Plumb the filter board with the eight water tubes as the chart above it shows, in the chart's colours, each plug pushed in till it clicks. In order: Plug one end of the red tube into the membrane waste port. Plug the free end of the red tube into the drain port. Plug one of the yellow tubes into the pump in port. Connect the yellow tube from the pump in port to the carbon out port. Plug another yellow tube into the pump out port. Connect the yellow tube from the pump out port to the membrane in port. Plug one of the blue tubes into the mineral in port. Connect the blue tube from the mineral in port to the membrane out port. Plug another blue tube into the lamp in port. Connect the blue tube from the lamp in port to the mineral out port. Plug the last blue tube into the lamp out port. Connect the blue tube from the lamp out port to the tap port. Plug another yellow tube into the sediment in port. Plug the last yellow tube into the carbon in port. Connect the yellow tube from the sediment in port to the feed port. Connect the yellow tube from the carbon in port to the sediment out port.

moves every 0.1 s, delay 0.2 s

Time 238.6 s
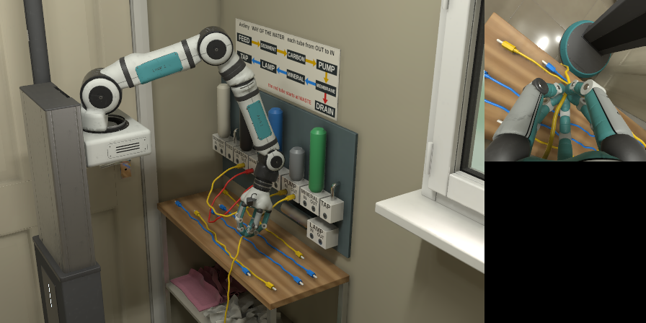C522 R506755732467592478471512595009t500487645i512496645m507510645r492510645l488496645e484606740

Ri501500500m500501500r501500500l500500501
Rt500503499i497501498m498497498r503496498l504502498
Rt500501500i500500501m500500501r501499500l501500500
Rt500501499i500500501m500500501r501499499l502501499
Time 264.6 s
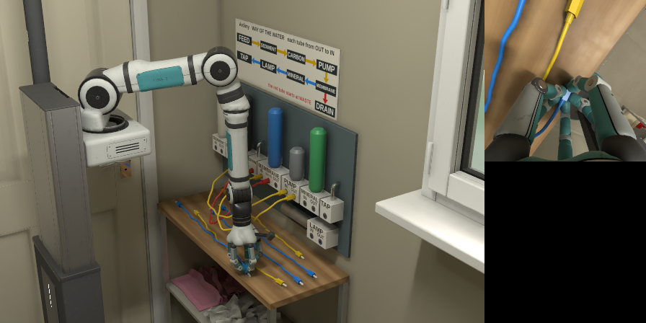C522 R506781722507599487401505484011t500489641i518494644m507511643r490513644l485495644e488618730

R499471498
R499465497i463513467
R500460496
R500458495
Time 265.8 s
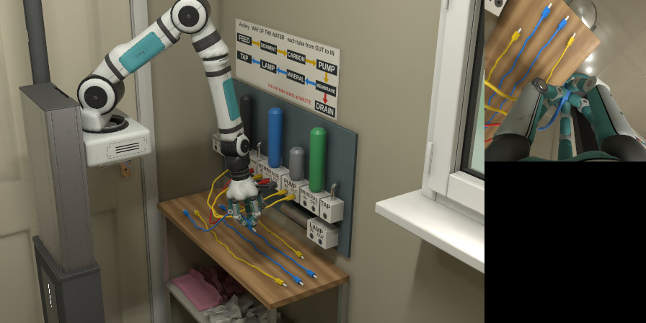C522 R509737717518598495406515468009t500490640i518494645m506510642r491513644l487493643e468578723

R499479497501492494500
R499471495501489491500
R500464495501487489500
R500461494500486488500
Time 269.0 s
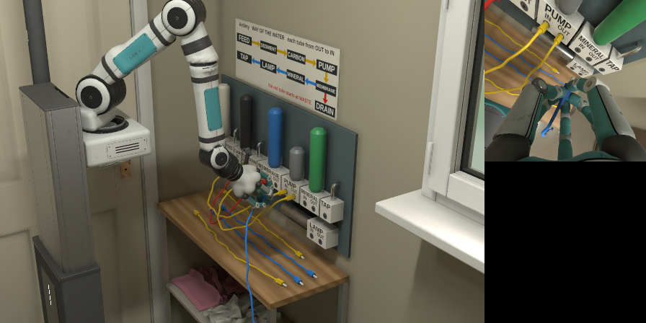C522 R524724728561570536530522407009t500490640i517494646m506510642r491513644l487493643e467580710

R526509517
R517503511
R510501507500500500500
R505500503
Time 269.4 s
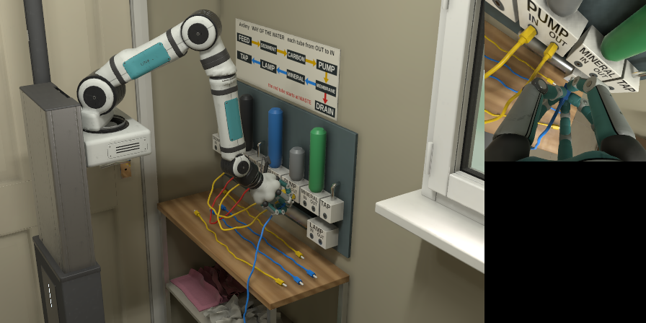C522 R540733737562570536529522407009t500490640i517494646m506510642r491513644l487493643e477591718

R503499502
R501499501
hold
hold
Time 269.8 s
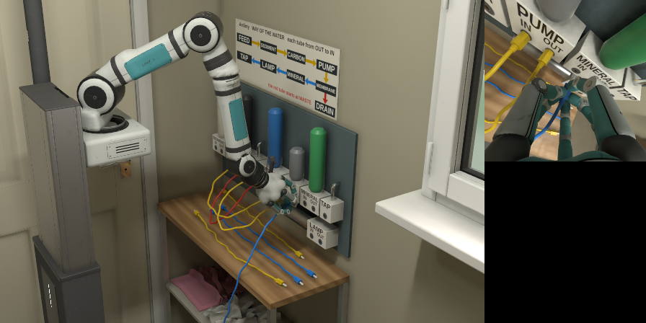C522 R542734739561570536529522407009t500490640i517494646m506510642r491513644l487493643e477591719

hold
hold
hold
R501499501499503503500
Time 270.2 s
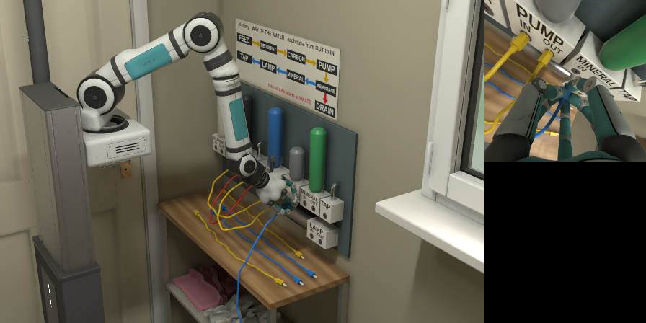C522 R542734739561570536529522407009t500490640i517494646m506510642r491513644l487493643e477592719

R503498503497506506500
R504498504496507507500
R503498504496507507500
R505499504
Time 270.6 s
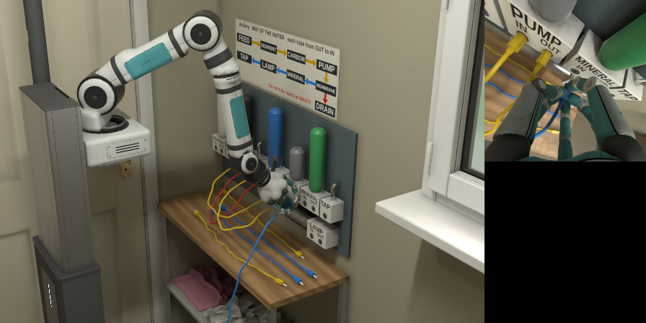C522 R543734739560573532524521405009t500490640i517494646m506510642r491513644l487493643e477590722

R507500504499501502500
R506502502
R504502501
R502503500
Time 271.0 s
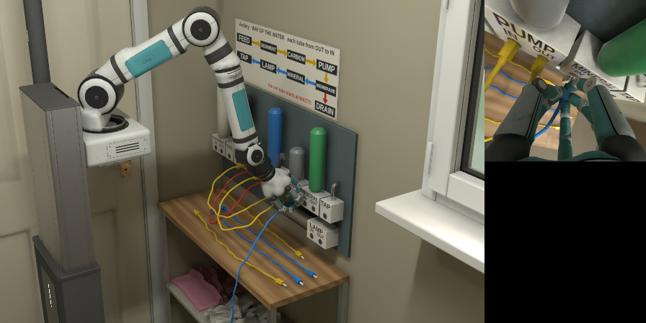C522 R545734741556578526517519403009t500490640i517494646m506510642r491513644l487493643e476589726

R501502499
R500501499
R501500500
R502500501
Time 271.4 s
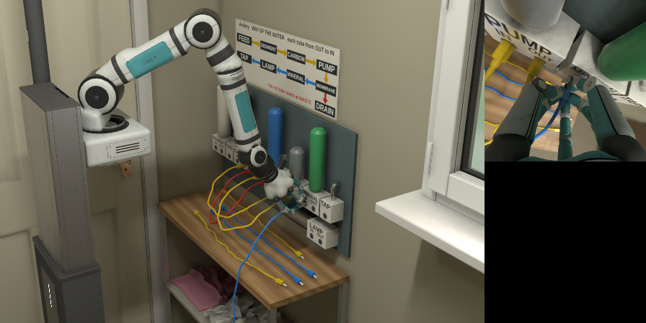C522 R547735741556579526517519403009t500490640i517494646m506510642r491513644l487493643e477590726

R503499502
R504499502
R505499503
R505499502
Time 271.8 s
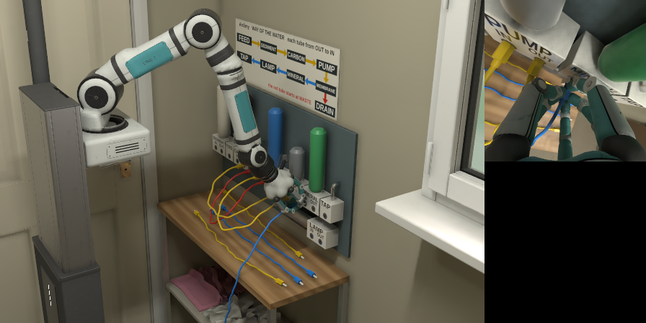C522 R547735741556579526517519403009t500491640i517494646m506511642r491513644l487493643e477591726

R505500502
R505500502
hold
hold
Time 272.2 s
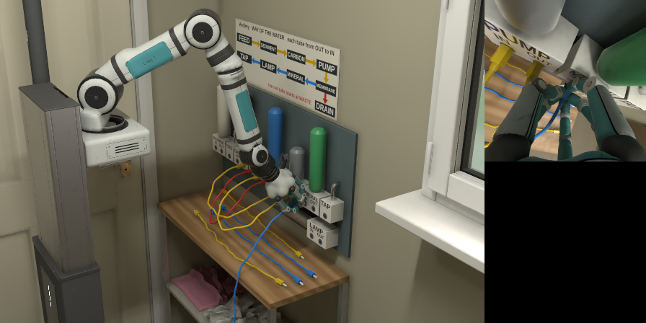C522 R548735742556579526518519403009t500491640i517494646m505511642r490513644l487493643e477591727

hold
R500500500
hold
hold
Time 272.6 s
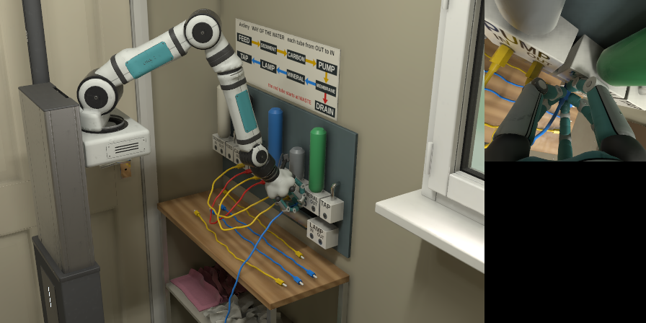C522 R548735742556578526518520404009t500491640i517494646m505511642r490513644l487493643e477591727

hold
R499499500500500500500
hold
hold
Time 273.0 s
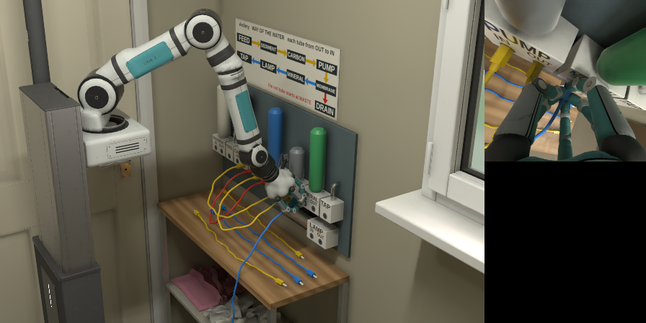C522 R548735742557578526517520404009t500491640i517494646m506511642r490513644l487493643e477591727

hold
R502499501r522470469l533514470
R504499501t500515490i467511473m485477478r519474476l528513477
Rt500502499i483506488m495490492r510487491l513507491
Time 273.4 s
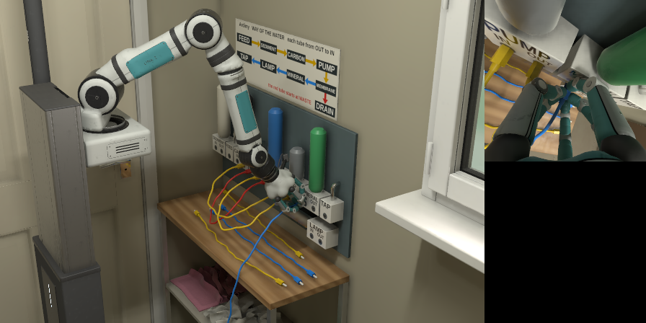C522 R548735742557578526517520404009t500491640i517494646m506510642r491513644l487493643e477591727

R502499500t500490505i500501499m505504502r499502501l496501501
R501499500t500487506i505499501m508508504r496506503l492500503
R499499500t500486506i506499501m509510505r496506503l491500503
R498500499502499495500t500493503i507499502m506507504r497505502l493500503
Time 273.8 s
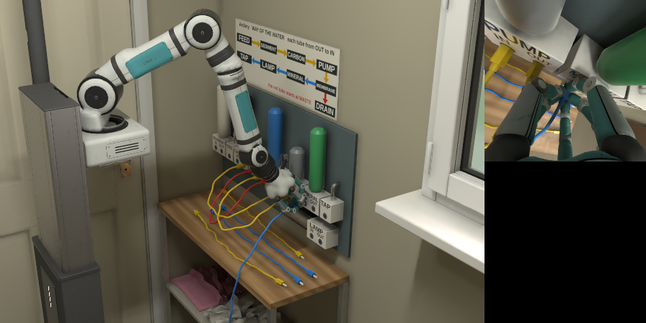C522 R548735742557578526518520404011t500488642i517493646m506511642r490513644l485493644e477591726

R497500498505497490500t500498500i507499501m502502501r499502500l497500501
R497501497506497488500t500501499i507498502l501500500
R496501496507497488500i505499502r500499500
R496502497507496488500i500500501r500499500
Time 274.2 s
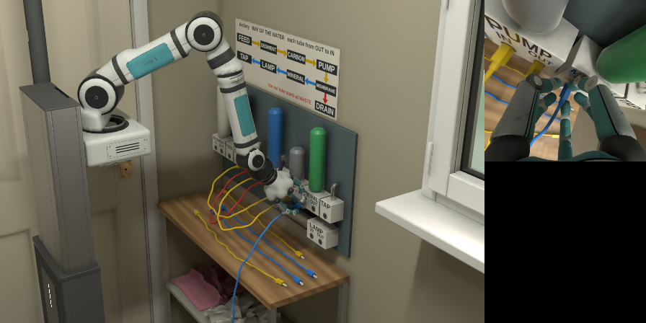C522 R548735742563571531522522405032t500476647i522493646m514519647r486520647l477493647e479594723

R496502497507496488500i498500499
R497501498506497487500
R497501498506497488500i498500499
R497501499504498493500
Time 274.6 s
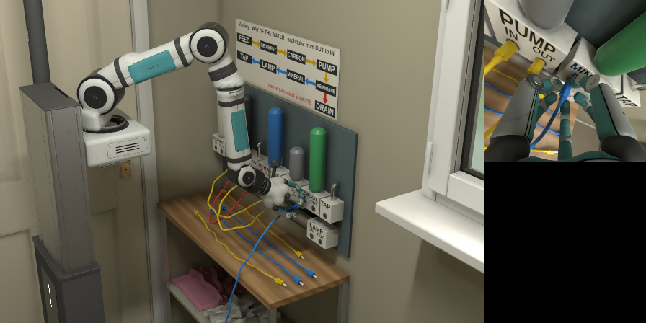C522 R547736741572556541531526409031t500477646i523493647m514519647r486519647l478493647e482602717

hold
hold
hold
hold
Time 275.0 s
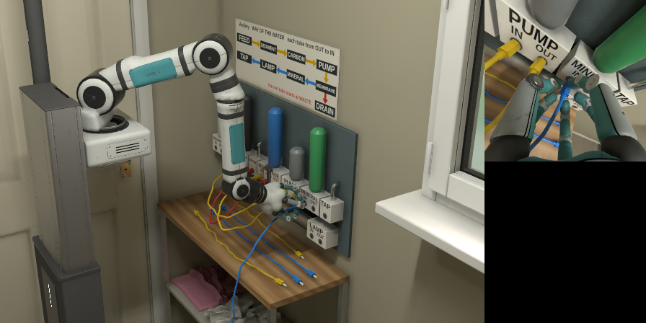C522 R547736741576547545536527411031t500477646i522493646m514519647r486519647l478493647e483606715

hold
hold
hold
hold
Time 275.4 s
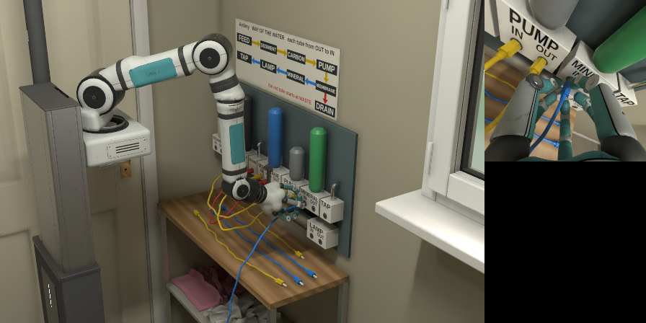C522 R547736741576547545536527411031t500477646i522493646m514519647r486519647l478493647e483606715

R499499500500500499500
hold
Rt500501500i499500500m499499500r501499500l502500500
R498500500t500504500i496502500m497496500r503496500l505502500
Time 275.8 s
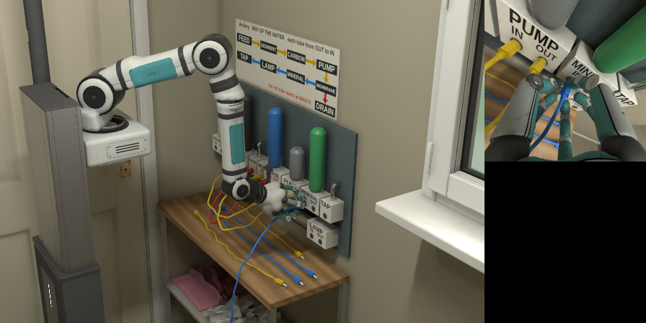C522 R547736741576547545536527411031t500477646i522493646m514519647r486519647l478493647e483606715

R498501500
Rt500504500i495502500m497496500r503496500l505502500
Rt500504500i495501500m497496500r503496500l505502500
R499499500t500504500i495501500m497496500r503496500l505502500
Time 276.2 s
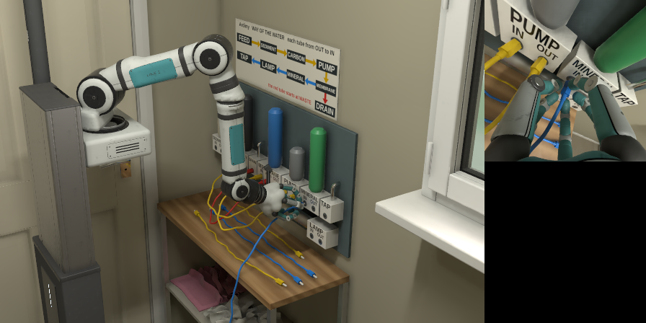C522 R546737741576547545536527411024t500480646i520494647m512516647r488516647l482494647e484607715

Rt500504501i499500500m496496500r503496500l506502500
R500499500t500504500m496496499r504495499l504501499
R501498501t500505500m499499499r501499499l501500499
R503497503t500510494i483505491m490487491r509487491l517505490
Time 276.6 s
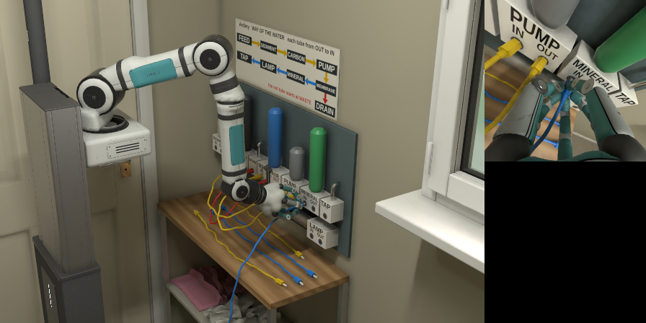C522 R546737741576547545536527411015t500484647i516495647m509512647r491512647l486496648e484607715

R506497504t500521485i468510477m481474476r519474476l533510475
R509497506t500530475i460513462m475465460r526465459l543513458
R512498507t500528477i461513463m476466461
R515499509r525466461l542513459
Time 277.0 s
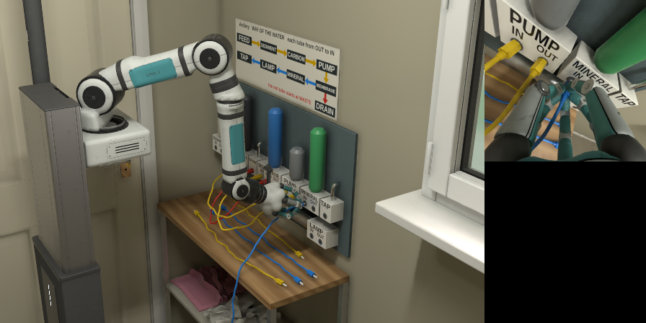C522 R547736741576547545535527411009t500488646i514495646m507510646r492511646l487496647e484606716

R516499510r524466462l541512460
hold
R513500508
hold
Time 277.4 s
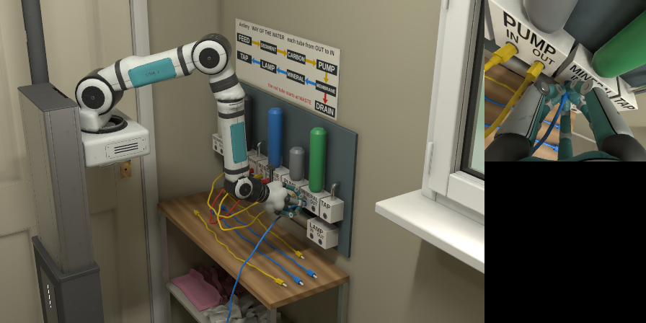C522 R549736742576547544535527410009t500489645i513495646m508510646r493511646l487497646e484606717

hold
hold
hold
hold
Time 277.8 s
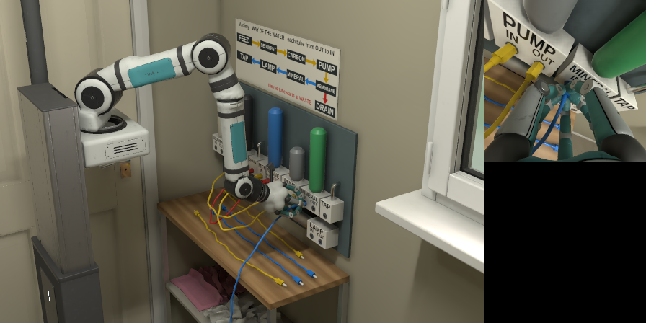C522 R549736742576547544535527410009t500489645i513495645m507510646r493511646l487497646e484606717

hold
hold
hold
hold
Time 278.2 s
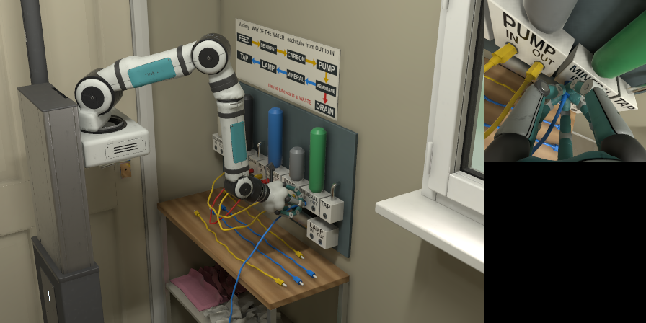C522 R549736742576547544535527410009t500489645i513495645m507510646r493511646l487497646e484606717

hold
hold
hold
hold
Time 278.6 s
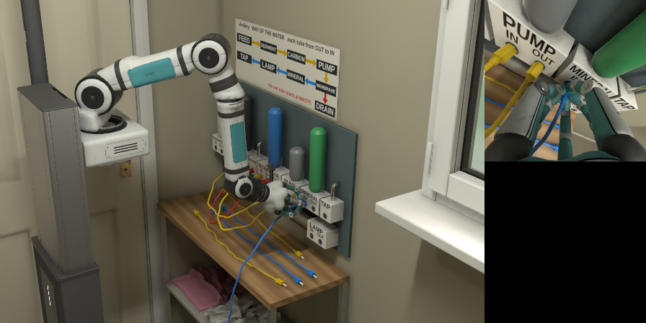C522 R549736742576547544535527410009t500489645i513495645m507510646r493511646l487497646e484606717

hold
hold
hold
hold
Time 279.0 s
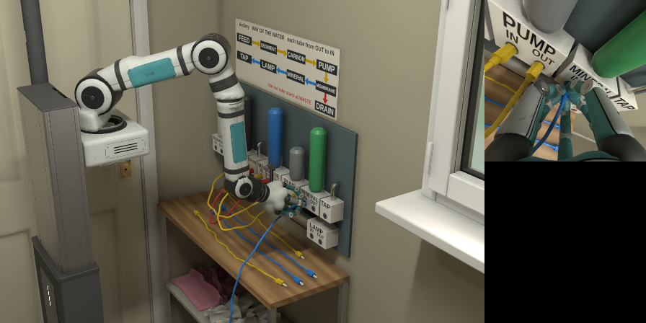C522 R549736742576547544535527410009t500489645i513495645m507510646r493511646l487497646e484606717

hold
hold
hold
hold
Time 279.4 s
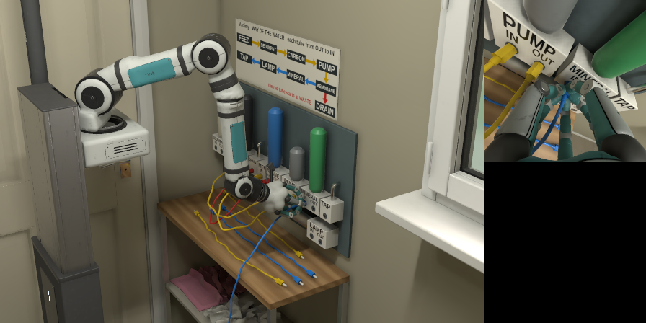C522 R549736742576547544535527410009t500489645i513495645m507510646r493511646l487497646e484606717

hold
hold
R506499504t500525481i464512468m477469467r522468467l539512465
R499499500t500512492i482506488m488484487r512483487l520506487
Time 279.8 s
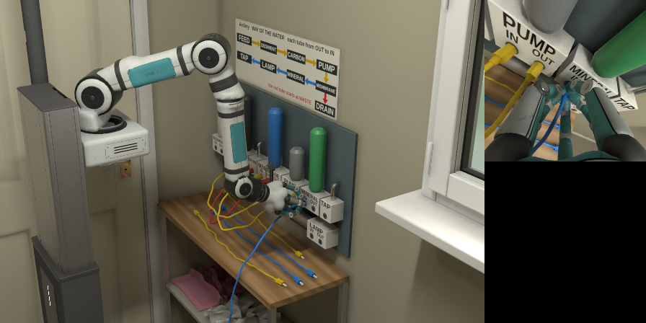C522 R549736742576547544535527410009t500489645i513495645m507510646r493511646l487497646e484606717

R496499499t500500499i500500499m499500500r500500501l500500501
R494498498t500499500i501500500m500501500r500501500l499500500
R490496495r499501500
R485494492t500499500i501499500m499500499l499500499
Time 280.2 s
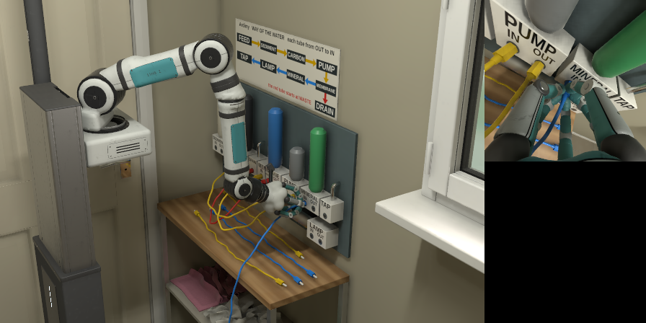C522 R548736742576547545536527411012t500487645i513495645m509511647r492512647l487496647e484606716

R481492490499496499500t500498500i502499500m500501499r499501499l498499500
R481491488498491498500t500494501i506498501m504505500r496504500l493497500
R481491487495483497500t500490501i510497501m506508500r493507499l489496499
R483491488492475494500t500489501i510497501m507509500r492509499l488496499
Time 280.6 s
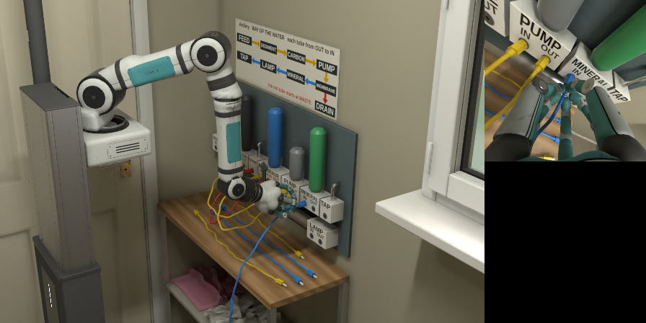C522 R542734739575547547539526412015t500486645i515495645m508512646r491515647l484495647e482604713

R485493489490471493500r495506500l493498500
R486495489489470493500m503504501
R487495490488470492500r500500501
R487496491487471492500t500499500
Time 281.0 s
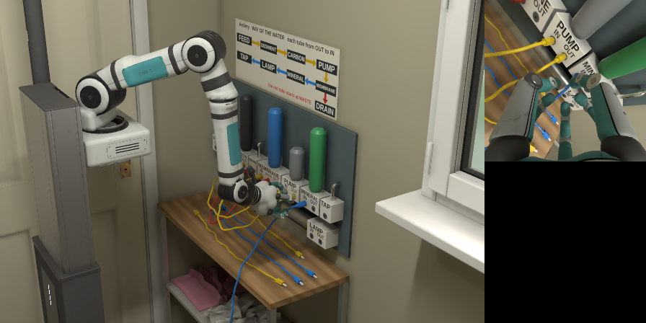C522 R534730734555549567574509433037t500474646i525492646m515521646r484522646l474492646e477601700

R487497492487471492500
R488496492487471492500
R489497492486471492500
R489498493486471493500
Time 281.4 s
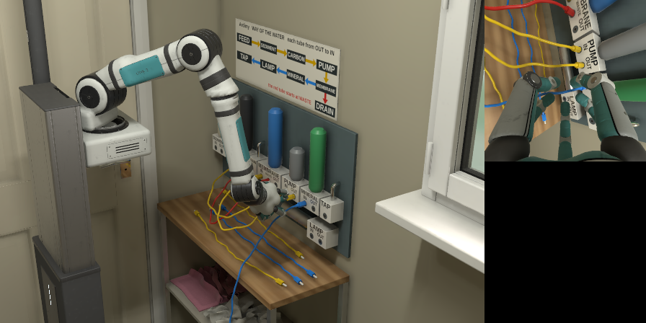C522 R528730731534556575593491465038t500473646i526491647m516522647r484522647l474492646e475599697

R489498495486471493500
R490498495486471493500
R490500495487471494500
R490502495487471495500
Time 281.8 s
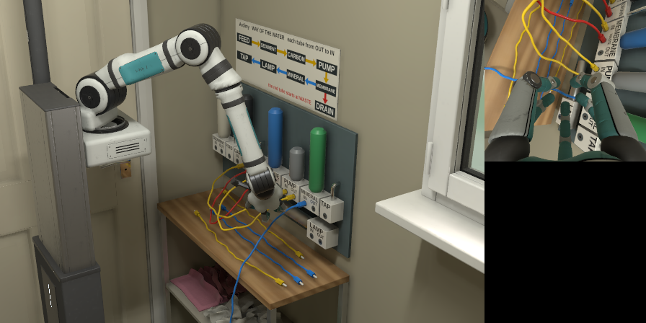C522 R523729727506571570596477515038t500473646i526491647m516522647r484522647l474492646e474595700

R492504497487470496500
R495506499487470496500
R498509502487470496500
R501509504488470496500
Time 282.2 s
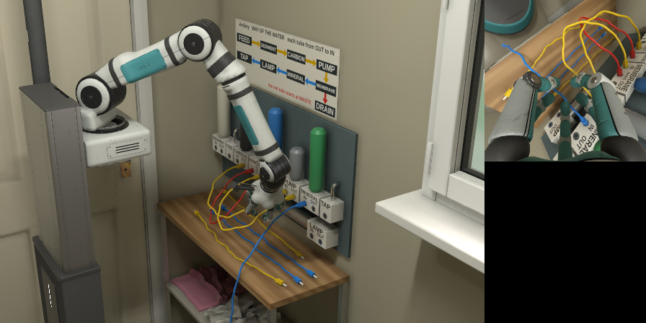C522 R519732725484583553578478559038t500473646i526491647m516522647r484522647l474492646e476594707

R504508505488470496500
R505507506489470496500
R505507506489469496500
R506507506489469496500
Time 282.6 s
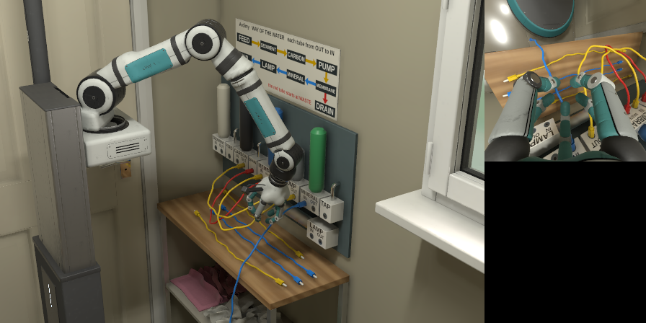C522 R520736726472591531548486587038t500473646i526491647m516522647r484522647l474492646e479596714

R506506507489470497500
R506505507489471497500
R505505506491475498500
R504504504493481499500
